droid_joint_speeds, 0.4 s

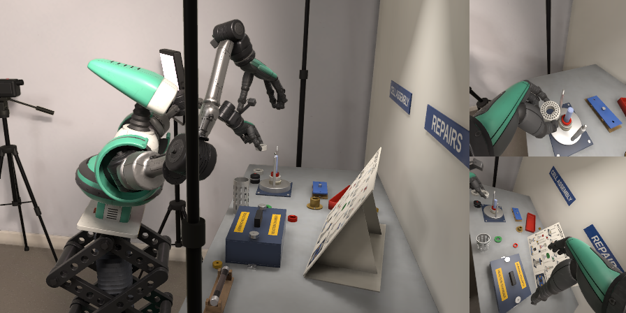R joints 126 51 -48 90 -85 115 -159, 435 -244 424, 0 -1 -100, 91 42 0, 96, tips 15 -12 123, 21 106 124, 4 106 125, -13 107 122, -28 104 102. L joints 138 63 -109 130 62 -99 146, 521 254 178, 55 -16 -82, -27 -96 0, 26, tips 15 -19 124, 15 -74 125, 6 -45 64, -10 -41 58, -22 -41 52. Torso joints 173. Base. Camera 253 -1455 629, 9 96 -28, 100 -9 1

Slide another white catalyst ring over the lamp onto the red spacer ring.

[0.00, 0.00, 0.00, 0.00, 0.00, 0.00, 0.00, 0.00, 0.000, 0.000, 0.000, 0.000, 0.000, 0.000, 0.000, 0.000, 0.000, 0.000, 0.000, 0.000, 0.000, 0.000, 0.000, -0.01, -0.05, 0.00, -0.06, 0.00, 0.00, 0.02, 0.89, 0.000, 0.000, 0.000, 0.000, 0.000, 0.000, 0.000, 0.000, 0.000, 0.000, 0.000, 0.000, 0.000, 0.000, 0.000, 0.000, 0.000, 0.000, 0.000]
